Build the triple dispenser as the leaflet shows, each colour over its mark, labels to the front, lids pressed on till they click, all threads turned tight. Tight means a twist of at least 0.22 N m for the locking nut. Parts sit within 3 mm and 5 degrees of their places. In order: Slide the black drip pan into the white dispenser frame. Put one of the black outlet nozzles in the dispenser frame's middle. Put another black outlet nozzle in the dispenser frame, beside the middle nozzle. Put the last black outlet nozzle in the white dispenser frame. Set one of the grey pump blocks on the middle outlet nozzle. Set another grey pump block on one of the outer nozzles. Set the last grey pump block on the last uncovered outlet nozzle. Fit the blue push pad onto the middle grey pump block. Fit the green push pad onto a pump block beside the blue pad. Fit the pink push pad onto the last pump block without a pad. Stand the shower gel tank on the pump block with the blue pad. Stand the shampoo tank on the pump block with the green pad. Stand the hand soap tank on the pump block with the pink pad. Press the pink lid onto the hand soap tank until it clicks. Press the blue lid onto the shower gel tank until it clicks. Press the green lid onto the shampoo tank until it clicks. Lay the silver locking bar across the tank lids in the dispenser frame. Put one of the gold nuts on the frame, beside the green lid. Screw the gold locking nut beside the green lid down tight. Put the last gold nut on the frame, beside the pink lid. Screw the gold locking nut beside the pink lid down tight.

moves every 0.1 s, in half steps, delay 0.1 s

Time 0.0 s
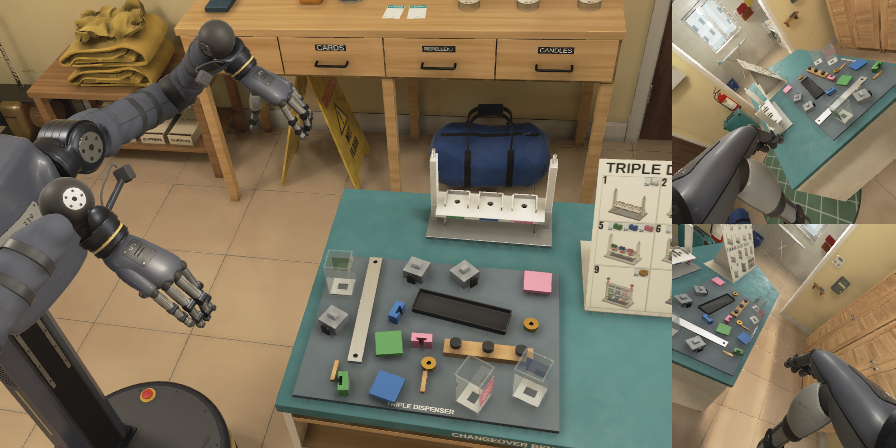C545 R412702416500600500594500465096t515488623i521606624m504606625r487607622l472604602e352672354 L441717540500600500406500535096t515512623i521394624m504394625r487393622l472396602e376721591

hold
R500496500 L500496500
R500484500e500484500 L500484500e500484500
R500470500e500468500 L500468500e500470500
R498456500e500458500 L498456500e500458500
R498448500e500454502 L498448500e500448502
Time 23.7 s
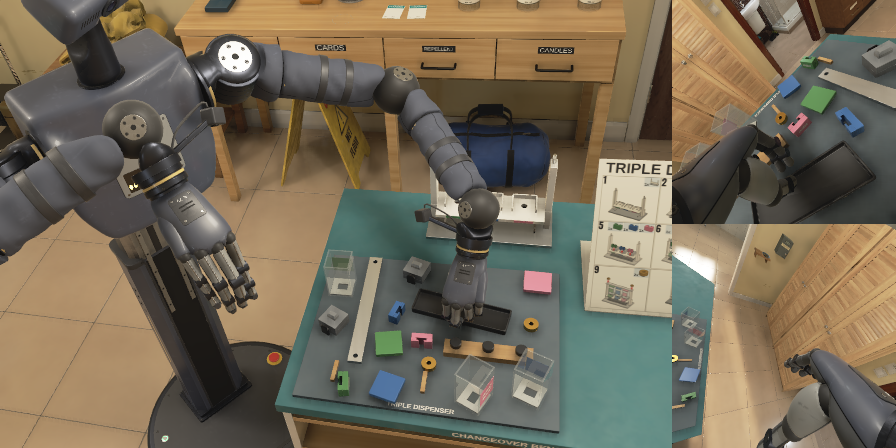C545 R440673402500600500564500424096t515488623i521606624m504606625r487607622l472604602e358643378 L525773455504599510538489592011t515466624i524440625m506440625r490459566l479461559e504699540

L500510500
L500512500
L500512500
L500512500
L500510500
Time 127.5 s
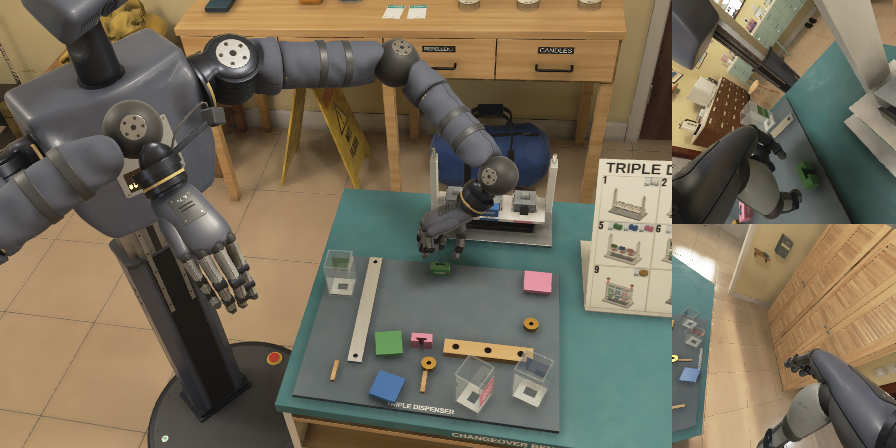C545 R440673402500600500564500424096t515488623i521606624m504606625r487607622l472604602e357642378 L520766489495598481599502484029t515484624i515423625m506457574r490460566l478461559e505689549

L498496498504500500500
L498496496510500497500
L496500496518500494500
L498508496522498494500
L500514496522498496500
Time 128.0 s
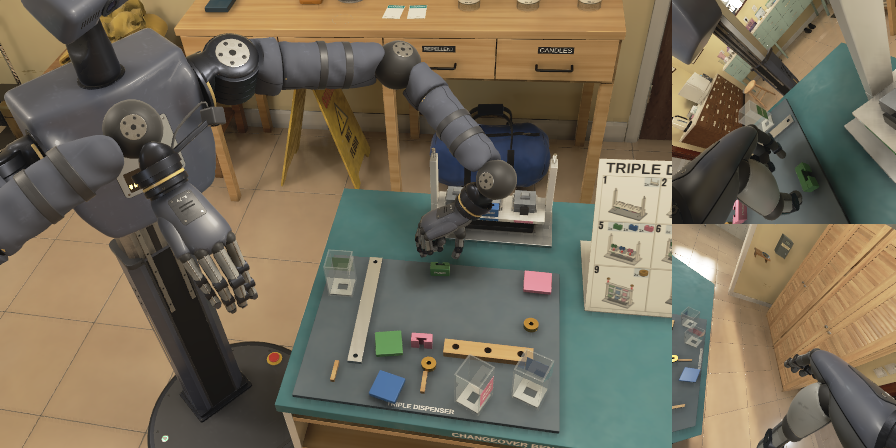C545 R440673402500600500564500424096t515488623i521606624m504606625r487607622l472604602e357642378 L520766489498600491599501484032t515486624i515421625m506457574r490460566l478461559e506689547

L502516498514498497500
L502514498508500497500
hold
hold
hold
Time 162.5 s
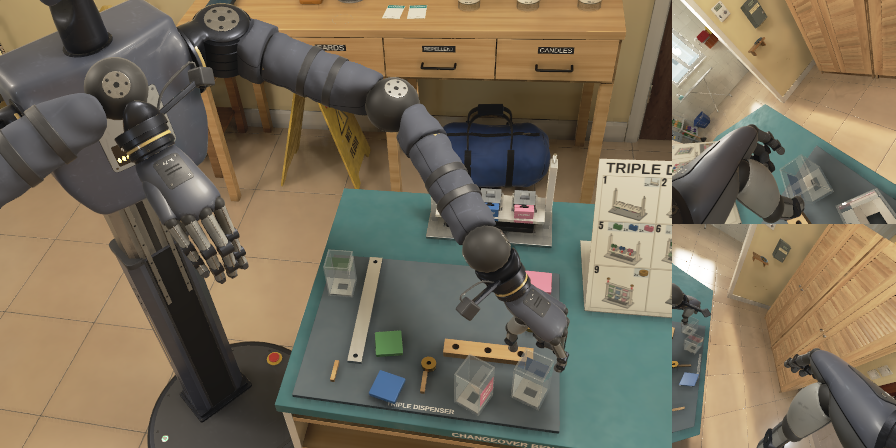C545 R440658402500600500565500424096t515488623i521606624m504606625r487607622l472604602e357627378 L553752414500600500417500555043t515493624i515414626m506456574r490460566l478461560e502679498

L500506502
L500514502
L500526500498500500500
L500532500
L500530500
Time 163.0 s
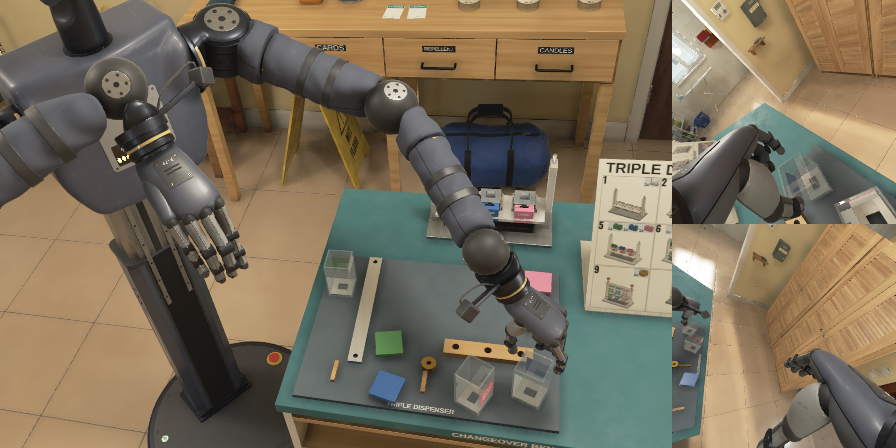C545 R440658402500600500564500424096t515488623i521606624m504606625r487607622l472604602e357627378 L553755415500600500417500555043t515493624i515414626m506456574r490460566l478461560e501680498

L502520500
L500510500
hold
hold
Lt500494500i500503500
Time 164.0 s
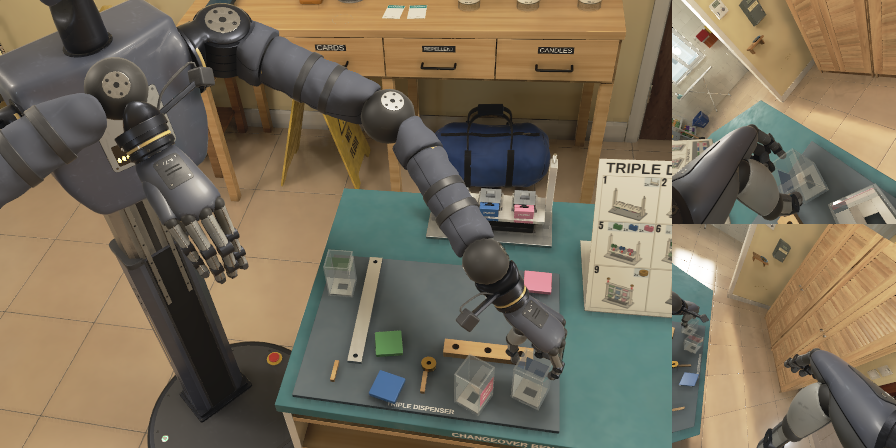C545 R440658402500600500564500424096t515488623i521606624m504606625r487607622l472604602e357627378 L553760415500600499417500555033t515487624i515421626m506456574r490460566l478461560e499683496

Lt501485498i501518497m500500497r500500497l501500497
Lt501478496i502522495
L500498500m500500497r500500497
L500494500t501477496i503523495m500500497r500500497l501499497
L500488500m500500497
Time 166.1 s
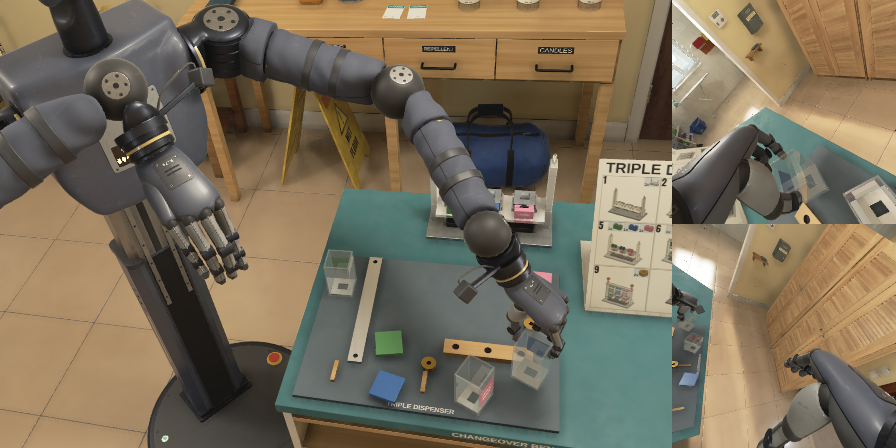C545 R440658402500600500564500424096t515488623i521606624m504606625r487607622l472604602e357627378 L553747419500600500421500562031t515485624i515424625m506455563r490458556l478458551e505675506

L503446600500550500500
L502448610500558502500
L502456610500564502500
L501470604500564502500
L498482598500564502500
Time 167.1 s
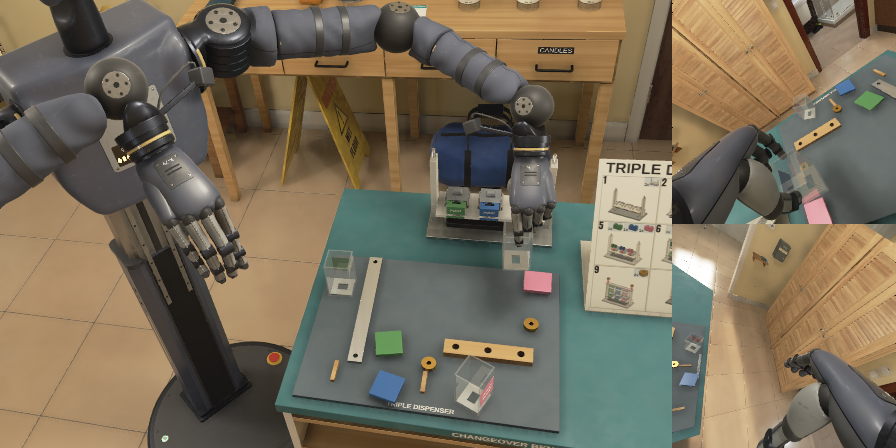C545 R440658402500600500564500424096t515488623i521606624m504606625r487607622l472604602e357627378 L554732472500600501520499598031t515485624i515424625m506455563r490458556l478458551e507669548

L497500603500574502500
L497500601500576502500
L495500599502576502500
L494498595502574500500
L493498587502574500500t502483498r499499500
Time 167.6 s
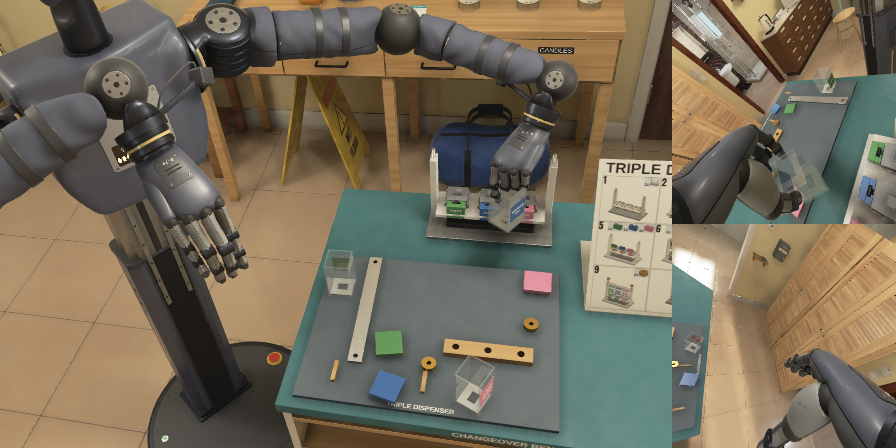C545 R440658402500600500564500424096t515488623i521606624m504606625r487607622l472604602e357627378 L554732499501600500577500563031t515485624i515424625m506455563r490458556l478458551e507669546

L491496579502574502500
L490494573504574502500e502488498
L491500563504566500500e499486510
L493510553502556500500
L493518539502542502500
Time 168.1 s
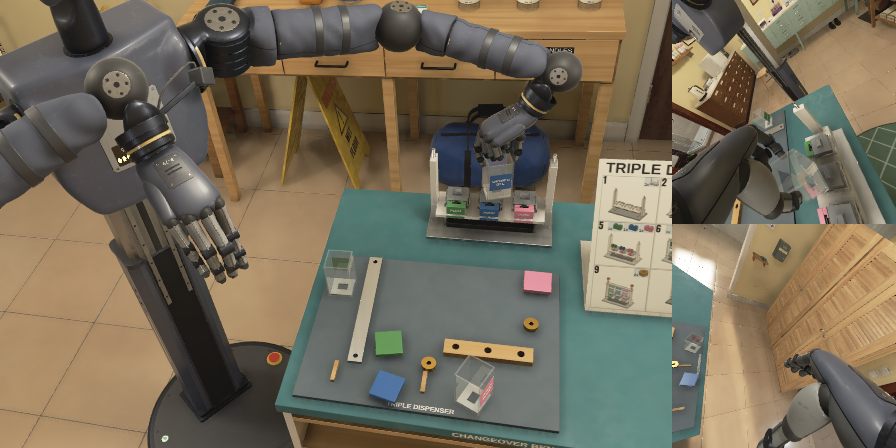C545 R440658402500600500565500424096t515488623i521606624m504606625r487607622l472604602e357627378 L552731519501600500600499503031t515486624i515424625m506455563r490457556l478458551e507667546

L494522527502528502500
L497520512500516500500
L498516504
L500510500
L498504500502500500500
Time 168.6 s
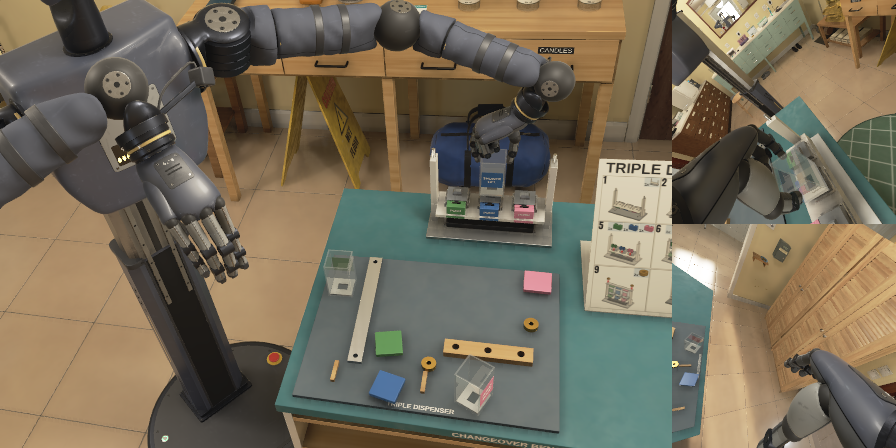C545 R440658402500600500565500424096t515488623i521606624m504606625r487607622l472604602e357627378 L551736526501600500598499479031t515486624i515424625m506455563r490457556l478458551e507668548

hold
hold
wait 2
L500500500
L500504500
L498506500
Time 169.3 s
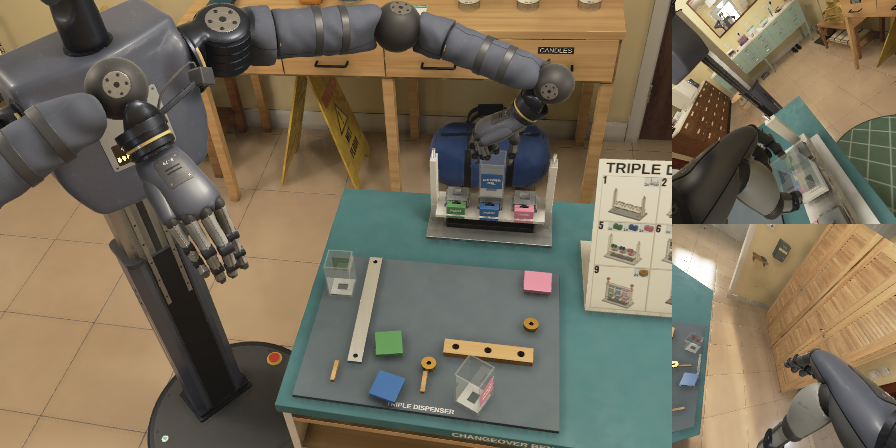C545 R440658402500600500564500424096t515488623i521606624m504606625r487607622l472604602e357627378 L551737526501600501598499479031t515486624i515424625m506455563r490457556l478458551e507669547

L498508500
L500508500498500500500
L500508500
L500508500
L500508500
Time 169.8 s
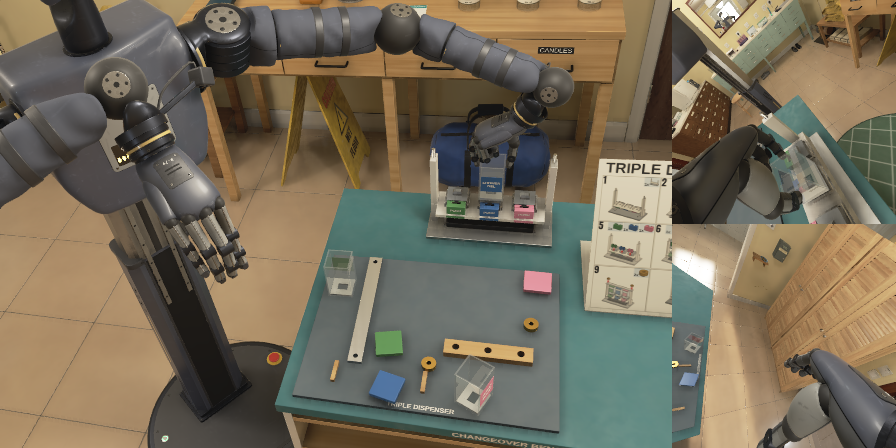C545 R440658402500600500564500424096t515488623i521606624m504606625r487607622l472604602e357627378 L551739526501600500598499479031t515486624i515424625m506455563r490457556l478458551e507670547

L500508500
hold
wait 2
Lt501485498i501514498
Lt500494499i500506499
L498498500t500501500i500499500
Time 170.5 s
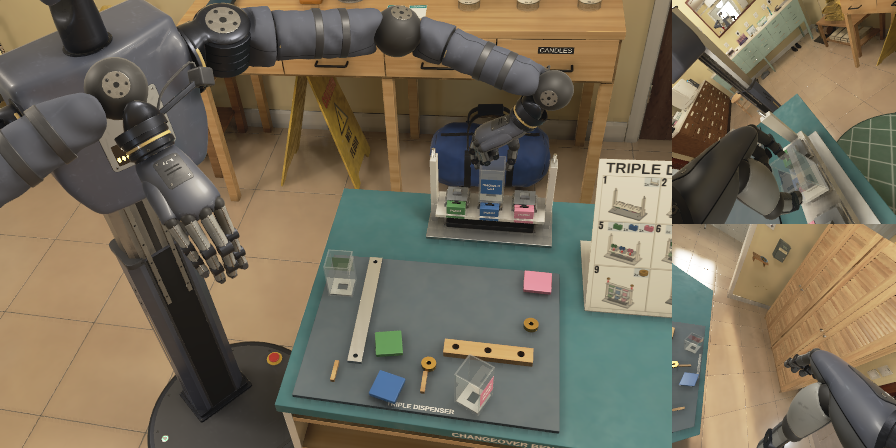C545 R440658402500600500564500424096t515488623i521606624m504606625r487607622l472604602e357627378 L551741526501600500598499479031t515486624i515424626m506455563r490457556l478458551e507670546

L498496500t500502500i500498500
Lt500503500i500497500
L500494500t500504500i500496500
L498490500i500496500m500501504r500502503l500501503
L496486496t500501500m500501506r501503504
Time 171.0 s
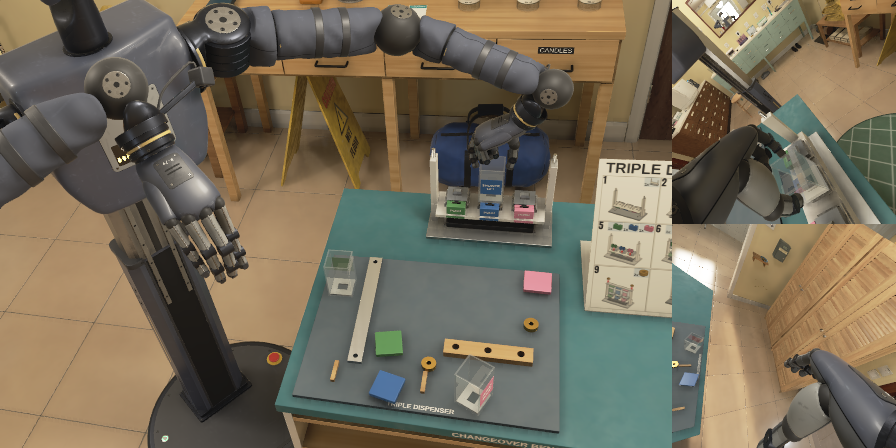C545 R440658402500600500564500424096t515488623i521606624m504606625r487607622l472604602e357627378 L551740526501600500598499479038t515490624i515420626m506455563r490457556l478458551e507670546

L483482487500506500500t500499500m500500507r500502506l501502506
L468478479500512500500m500500506
L447478464500518500500m500500505r500500503l500500503
L429480450500526500500t500502500i500497500m500501504r500500502l500500502
L410490438500534502500r500500502l500500502e494488521
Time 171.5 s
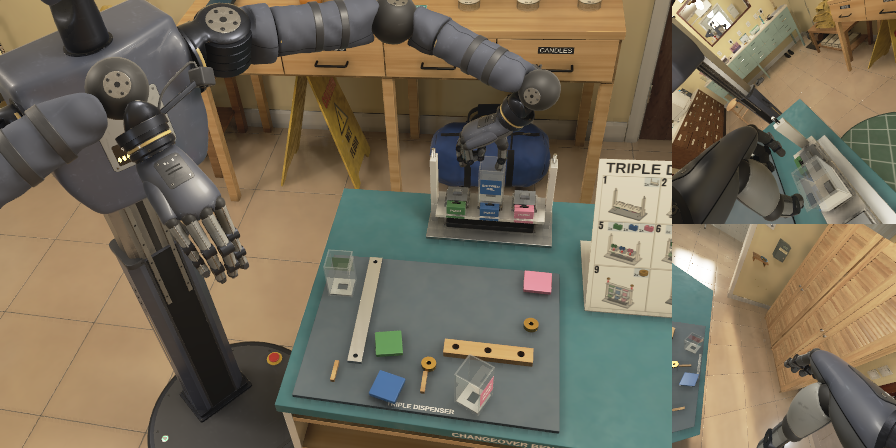C545 R440658402500600500564500424096t515488623i521606624m504606625r487607622l472604602e357627378 L542735520501600500595499469038t515490624i515418626m506456572r490460563l478460557e506667553

L396500433500538502500r500500502e499492508
L390502431500540502500r500500502
L388502433500542502500l501500501
L388504437500546502500r500500501
L389510443500548502500
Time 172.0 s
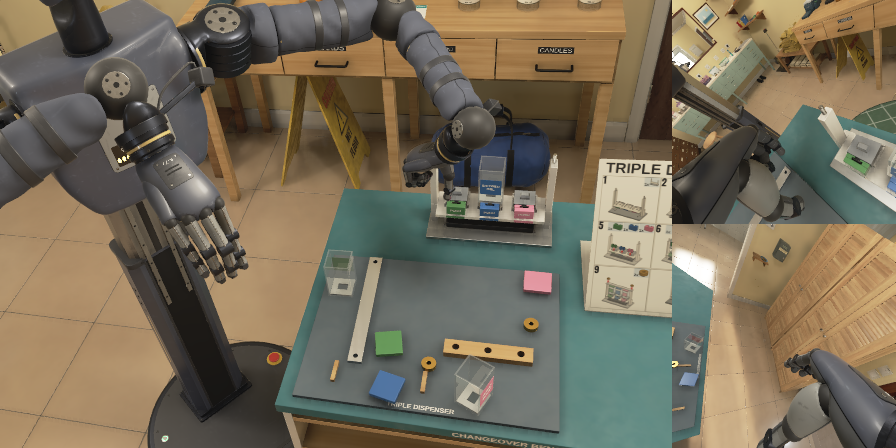C545 R440658402500600500564500424096t515488623i521606624m504606625r487607622l472604602e357627378 L514735502501600500577499436041t515492624i515415626m506457574r490460565l479461559e505666554

L395518449500552502500
L400526454500558502500e511526439
L406538460500564502500e508532431
L411546464500568502500e507528421
L415550467500568502500e506516409
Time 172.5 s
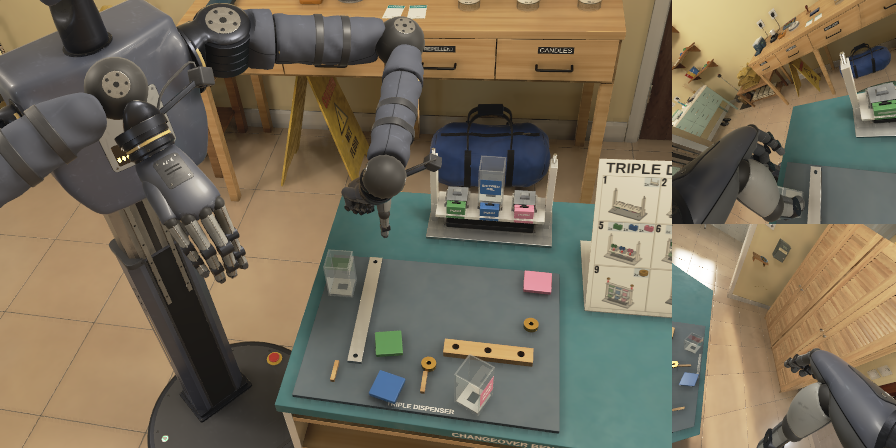C545 R440658402500600500564500424096t515488623i521606624m504606625r487607622l472604602e357627378 L487742490500600500533500406041t515492624i515415626m506457574r490460566l479461559e508673540

L423548471500562500500e504502401
L436542477500552500500e498500410
L452534484500540502500e492510432
L471524490500526502500e493512460
L484516495500512502500
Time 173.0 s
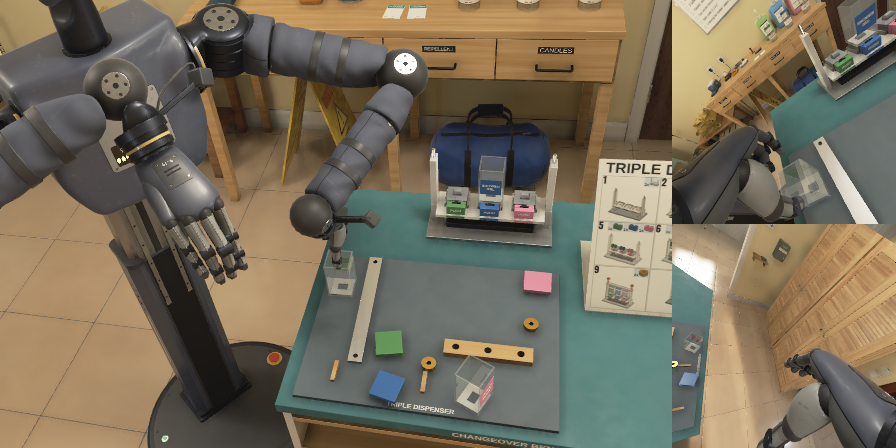C545 R440658402500600500564500424096t515488623i521606624m504606625r487607622l472604602e357627378 L470753484500600501485501401041t515492624i515415626m506457574r490460566l479461559e507676517

L494508499498504500500
hold
L500498500500500500500
hold
L500500500
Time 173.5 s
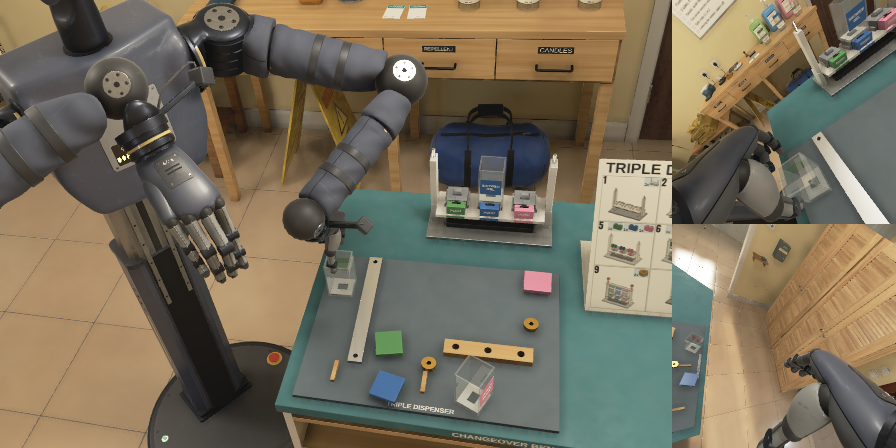C545 R440658402500600500565500424096t515488623i521606624m504606625r487607622l472604602e357627378 L469754484500600500482500402041t515492624i515415626m506457574r490460566l479461559e506677514

L500506500
L500514500
L500524500
L500532500500502500500
L500528500
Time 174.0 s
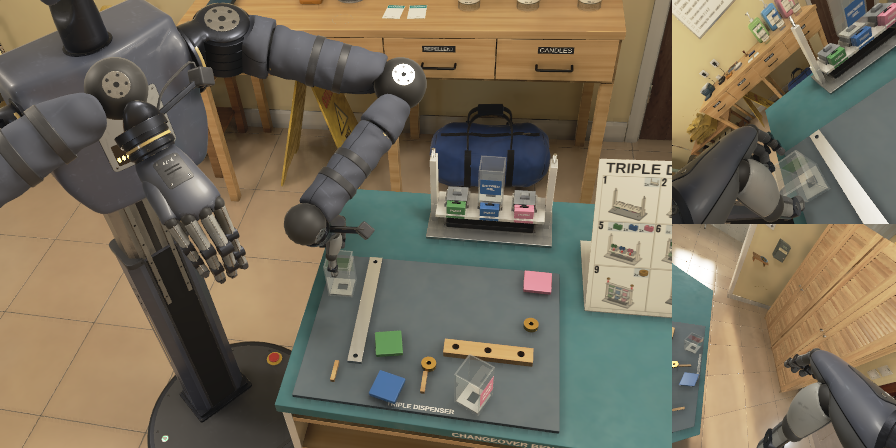C545 R440658402500600500564500424096t515488623i521606624m504606625r487607622l472604602e357627378 L469758484500600500482500402041t515492624i515415626m506457574r490460566l479461559e506679514

L500518500
L500510502
hold
hold
Lt500496500i500504500
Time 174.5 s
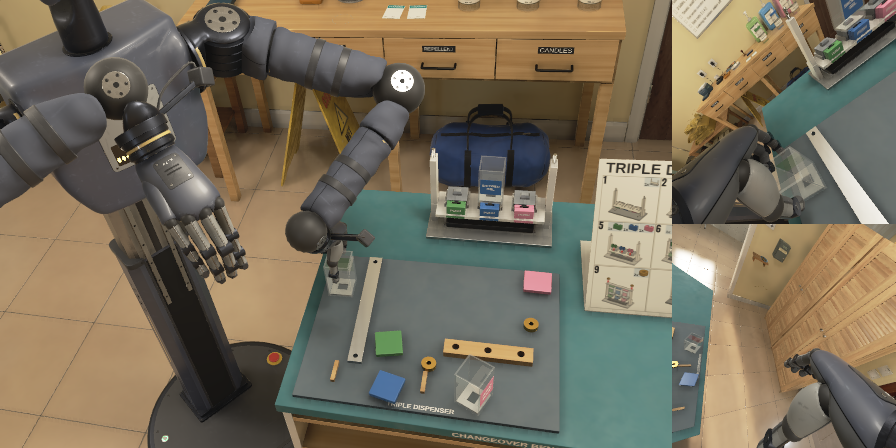C545 R440658402500600500564500424096t515488623i521606624m504606625r487607622l472604602e357627378 L469762484500600500481500402041t515492624i515415626m506457574r490460566l479461559e505681513

Lt500489500i500511500
Lt500495500i500505500
Lt500499500
Lt500501500i500503500
Lt500491499i501512498m500500499r500500499l500500499
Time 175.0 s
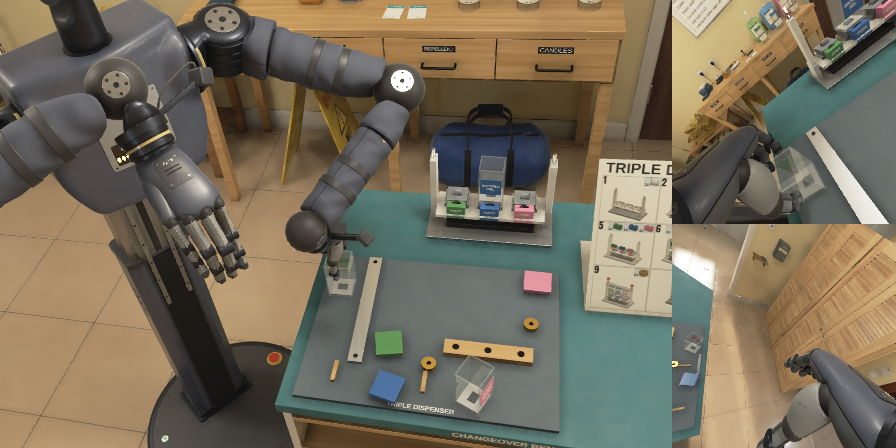C545 R440658402500600500564500424096t515488623i521606624m504606625r487607622l472604602e357627378 L469762484500600500481500402033t515486624i515421626m506457574r490460566l479461559e505681513

Lt501482497i502520496m500500497r500500497l500500497
Lt501478496i502521495
Lm500500497r500500497
L498494500t501478496i502521495m500500497r500500497l501499498
L498488500m500500497l501499498
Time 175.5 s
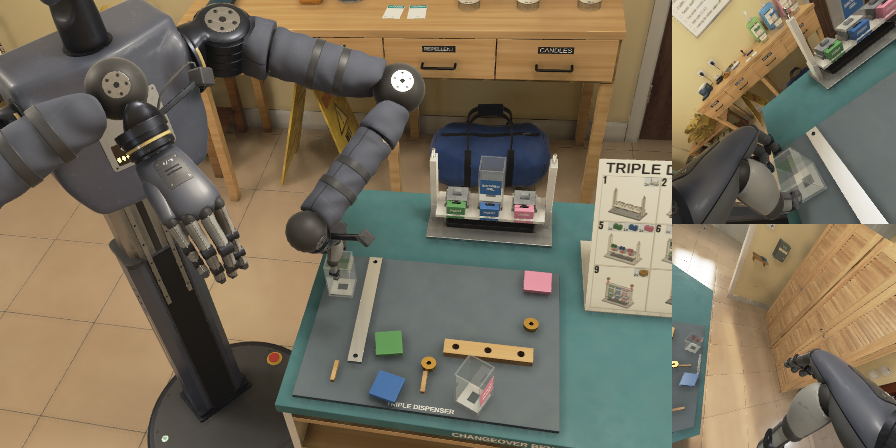C545 R440658402500600500564500424096t515488623i521606624m504606625r487607622l472604602e357627378 L469762484500600500481500402029t515484624i515425625m506457570r490460562l479461557e505681513

L500478500m500500497r500500497l501499498
L500472500m500500497r500500497l500500498
L500466500
L500466500m500500497r500499497l500500498e508472495
L500474500e507470491
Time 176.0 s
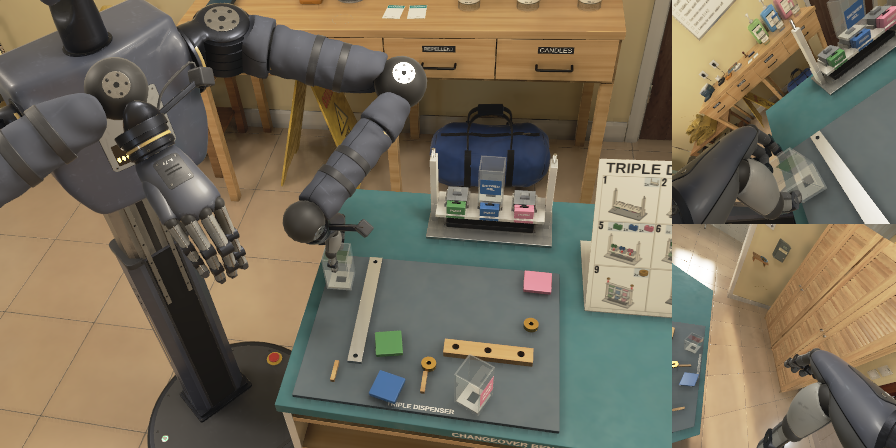C545 R440658402500600500564500424096t515488623i521606624m504606625r487607622l472604602e357627378 L469755484500600500481500402029t515485624i514425625m506457566r490460559l479460553e506678514

L500482500e503476490
Lm500499498r500499499l500499499
hold
L500500500
Lm500499500r499499499l500499499
L500498500
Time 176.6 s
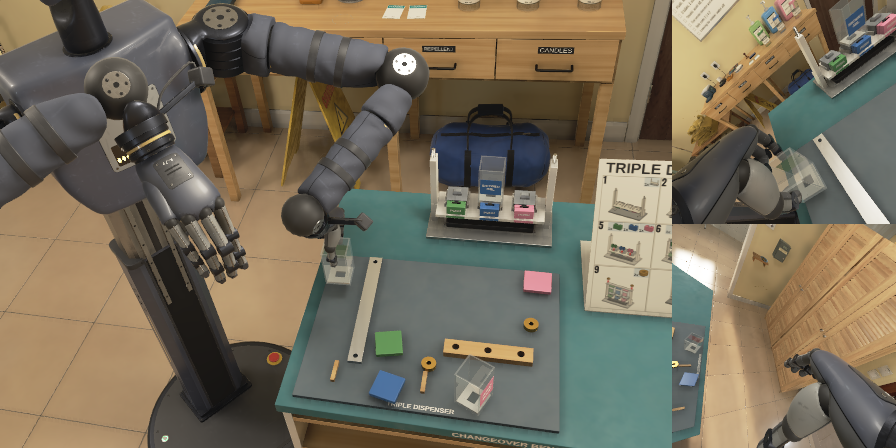C545 R440658402500600500565500424096t515488623i521606624m504606625r487607622l472604602e357627378 L469752484500600500481500402029t515484624i514425625m506456563r490458557l478459551e507673513

L500490500
L500482500500498500500
L506470497500492500500
L514458497500484500500
L527446492500472500500
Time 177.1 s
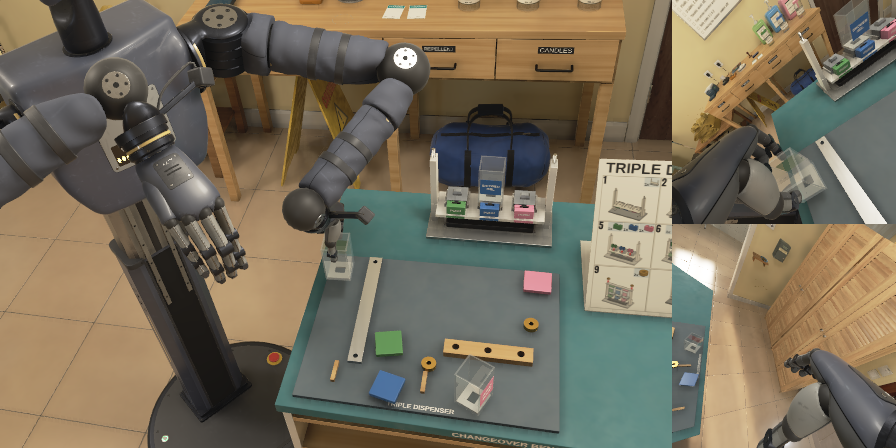C545 R440658402500600500564500424096t515488623i521606624m504606625r487607622l472604602e357627378 L470747483500600500485500401029t515484624i514425625m506455563r490458556l478458551e508671514

L539440489500460500500
L553440485500446500500
L561444483500436500500
L567446480500430500500
L569448480500428500500e503470538
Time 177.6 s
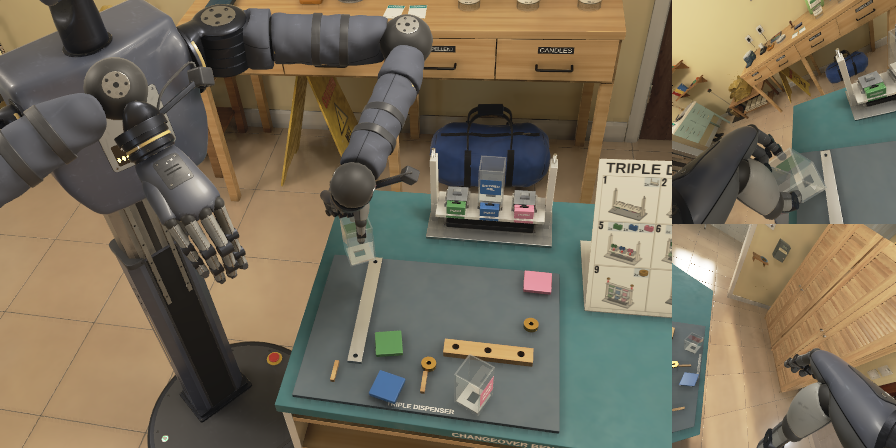C545 R440658402500600500564500424096t515488623i521606624m504606625r487607622l472604602e357627378 L482732479500600500531500405029t515484624i514425625m506455563r490458556l478458551e510664524

L569454488500426500500
L568458498500426498500
L569468514500428498500
L573480528500428500500
L574490540500428500500e488492569
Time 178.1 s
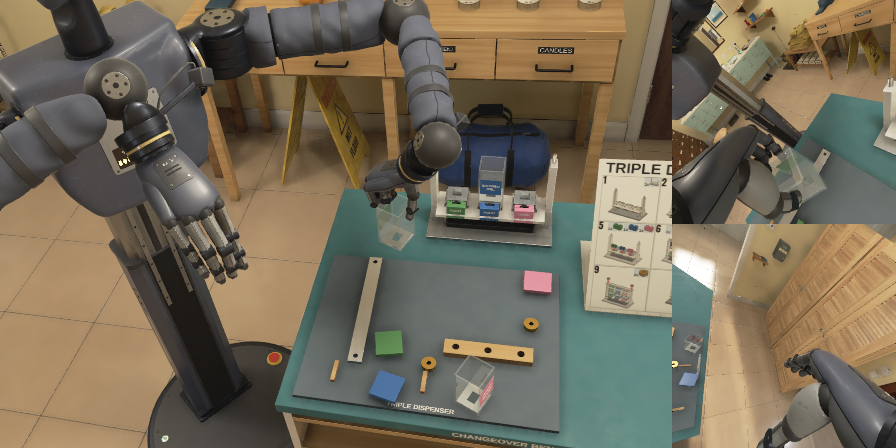C545 R440658402500600500564500424096t515488623i521606624m504606625r487607622l472604602e357628379 L501721479500600500584500446029t515484624i514425625m506455563r490458556l478458551e510659536

L575498550498428498500e486490569
L569504556500428498500
L561510559500428498500
L550516564500430498500
L540522567500430498500
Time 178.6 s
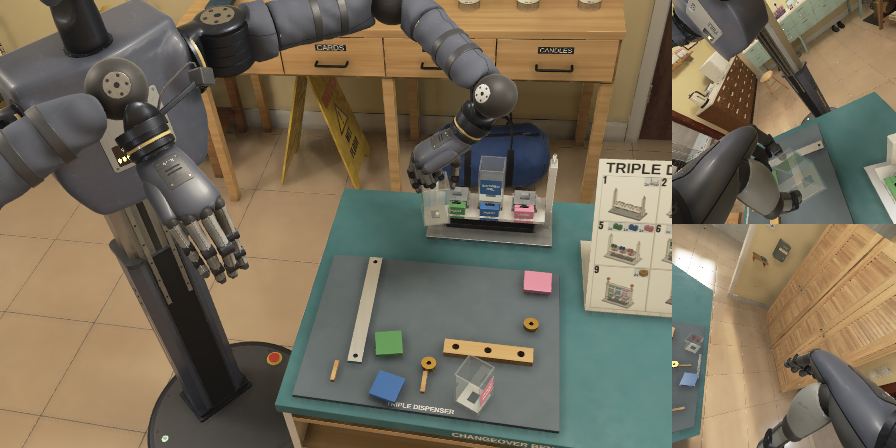C545 R440658402500600500565500424096t515488623i521606624m504606625r487607622l472604602e357628378 L520722493501600500599499511029t515484624i514425625m506455563r490458556l478458551e506658554

L532528571500428500500
L526532574500428500500
L522534574500428498500
L522534572500428498500
L522534572500430498500
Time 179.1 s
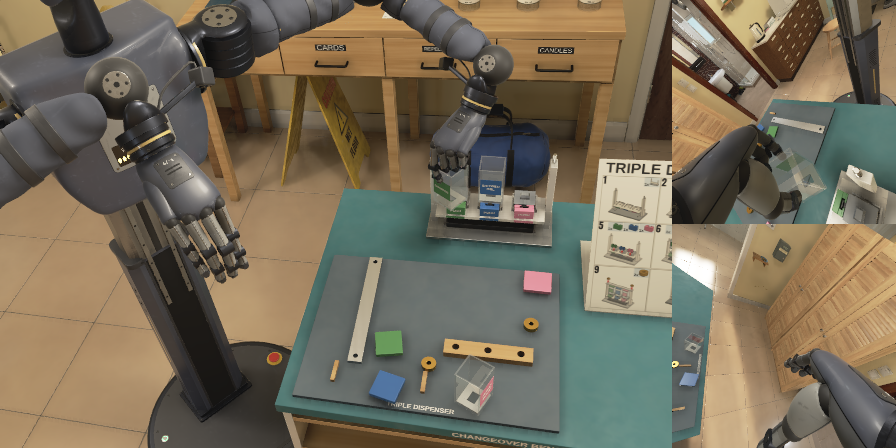C545 R440658402500600500565500424096t515488623i521606624m504606625r487607622l472604602e357628378 L528730512501600501571499571029t515484624i514425625m506455563r490458556l478458551e495658575

L522532568500434498500
L517528557500444500500
L514522543500456500500
L509516529500472498500
L505510516500484498500
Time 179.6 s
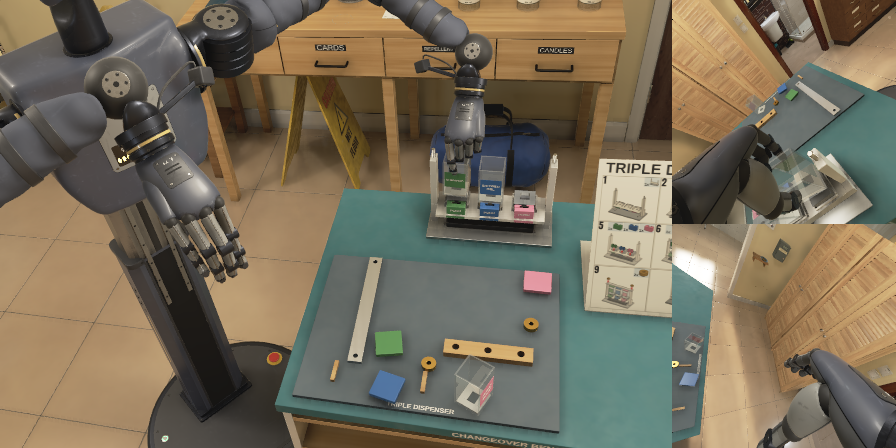C545 R440658402500600500564500424096t515488623i521606624m504606625r487607622l472604602e357628378 L533738528500600502526498597029t515484624i514425625m506455563r490458556l478458551e485654587

L503506506
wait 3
L498500500
hold
L498504502500502500500
L498506502t500478496r500499500
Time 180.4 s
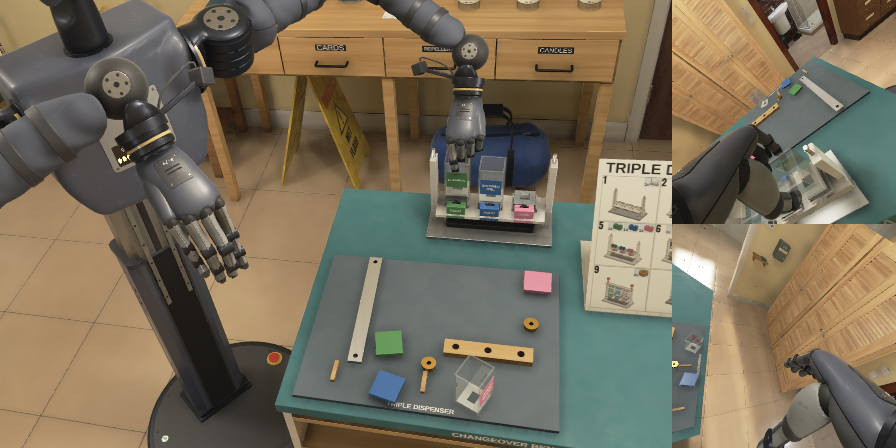C545 R440658402500600500564500424096t515488623i521606624m504606625r487607622l472604602e357628378 L534739529501600502522498598029t515484624i514425625m506455563r490458556l478458551e483654588

L498508500
L500508498
L500508500
L500508500
L498508500
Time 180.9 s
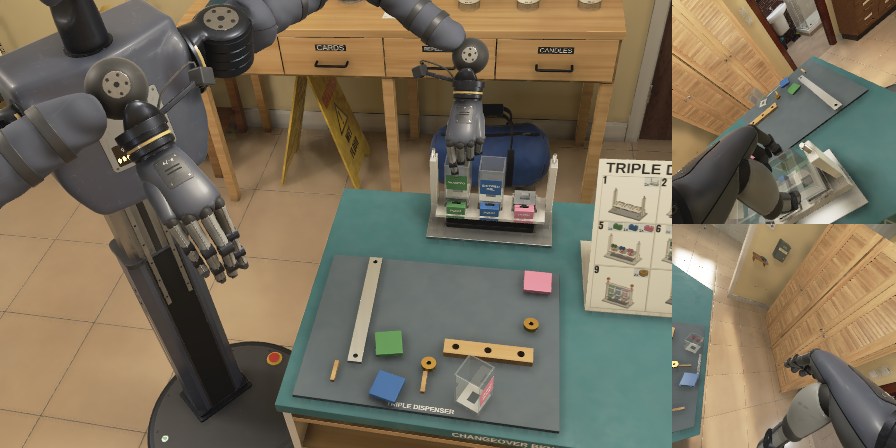C545 R440658402500600500564500424096t515488623i521606624m504606625r487607622l472604602e357628378 L534741529501600501523498597029t514484624i514425625m506455563r490457556l478458551e484654587

L498508500
L500506500
hold
hold
L500502500
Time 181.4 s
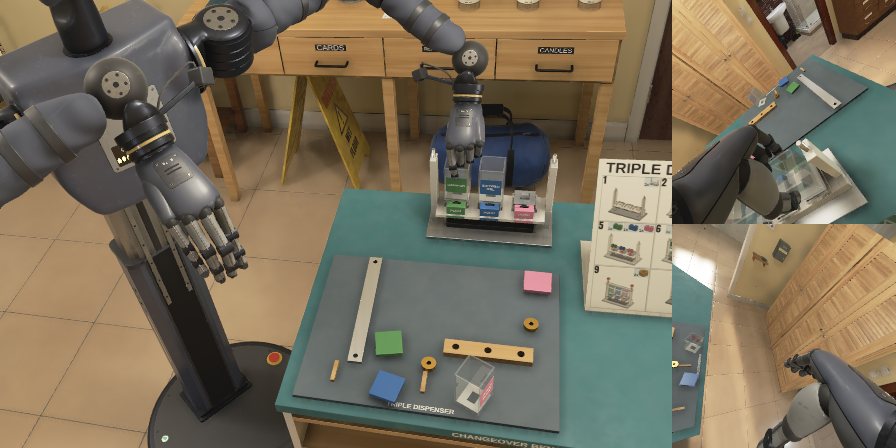C545 R440658402500600500564500424096t515488623i521606624m504606625r487607622l472604602e357627378 L533743529501600502522498597030t514485624i515425625m506455563r490457556l478458551e485655587

hold
Lt501489499i502511499
L500500500t500499500i500500501
L500498500t500502500i500499500
Lt500503500i500498500
L500498500t500504500i500497499
L500496500t500504500i500494500m500501503r500501502l500501501
L500492500t501502500m500501507r500503504l501503503
L498488500m500502507r500501505l501502506
L498480500m500501507r500501503l501501504
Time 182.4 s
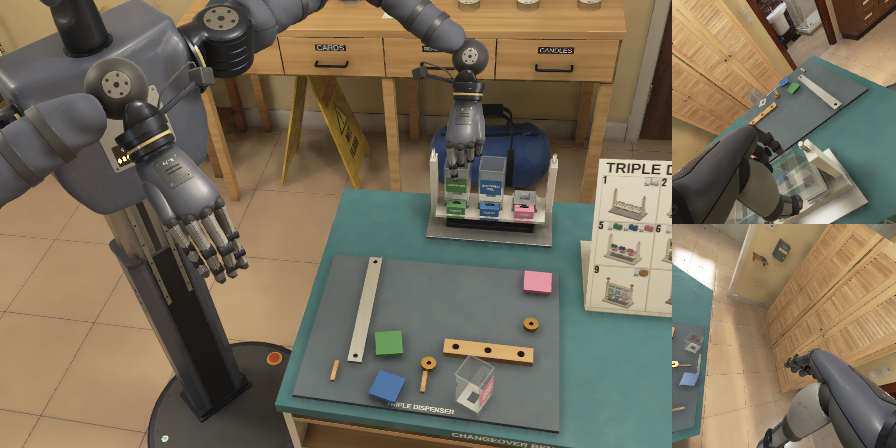C545 R440658402500600500564500424096t515488623i521606624m504606625r487607622l472604602e357628378 L534742529501600501523498597038t514490624i514418625m506456568r490459558l478460553e484654587

L500470500m500500505r500499504l500500502
L500468500l500500502e489502511
L500476500r500499503e491506511
L500486500r500500502e494502505
Ll500500502
